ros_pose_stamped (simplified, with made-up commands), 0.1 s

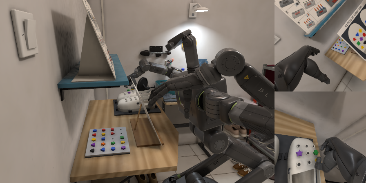R 347 -493 103, 6 -4 -100, 81 -59 7, 14, tips 18 26 106, 18 68 108, 6 43 74, -10 41 66, -22 40 58. L 352 362 280, 24 -14 -96, -83 48 -28, 96, tips 15 12 123, 21 -106 124, 4 -106 125, -13 -107 122, -28 -104 102. Base. Camera 569 913 514, -19 -94 -29, -98 20 -1
right_pose: {position: {x: 0.3473, y: -0.4932, z: 0.1027}, orientation: {x: 0.891, y: 0.453, z: 0.017, w: 0.032}}
right_gripper: {position: 0.0145}
right_thumb: {thumb_x: 0.0176, thumb_y: 0.0260, thumb_z: 0.1064}
right_index: {index_x: 0.0177, index_y: 0.0677, index_z: 0.1076}
right_middle: {middle_x: 0.0064, middle_y: 0.0434, middle_z: 0.0738}
right_ring: {ring_x: -0.0100, ring_y: 0.0406, ring_z: 0.0655}
right_little: {little_x: -0.0220, little_y: 0.0404, little_z: 0.0577}
left_pose: {position: {x: 0.3521, y: 0.3624, z: 0.2796}, orientation: {x: -0.495, y: 0.857, z: -0.121, w: 0.072}}
left_gripper: {position: 0.0960}
left_thumb: {thumb_x: 0.0150, thumb_y: 0.0120, thumb_z: 0.1231}
left_index: {index_x: 0.0211, index_y: -0.1057, index_z: 0.1242}
left_middle: {middle_x: 0.0040, middle_y: -0.1062, middle_z: 0.1253}
left_ring: {ring_x: -0.0126, ring_y: -0.1069, ring_z: 0.1215}
left_little: {little_x: -0.0282, little_y: -0.1044, little_z: 0.1022}
base: {forward: 0.0000, left: 0.0000, turn_left: 0.000}

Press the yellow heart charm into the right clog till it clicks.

right_pose: {position: {x: 0.3462, y: -0.4925, z: 0.0889}, orientation: {x: 0.891, y: 0.453, z: 0.016, w: 0.031}}
right_gripper: {position: 0.0146}
right_thumb: {thumb_x: 0.0177, thumb_y: 0.0260, thumb_z: 0.1068}
right_middle: {middle_x: 0.0064, middle_y: 0.0434, middle_z: 0.0740}
right_ring: {ring_x: -0.0100, ring_y: 0.0410, ring_z: 0.0651}
right_little: {little_x: -0.0220, little_y: 0.0404, little_z: 0.0587}
left_pose: {position: {x: 0.3516, y: 0.3632, z: 0.2795}, orientation: {x: -0.495, y: 0.857, z: -0.120, w: 0.071}}
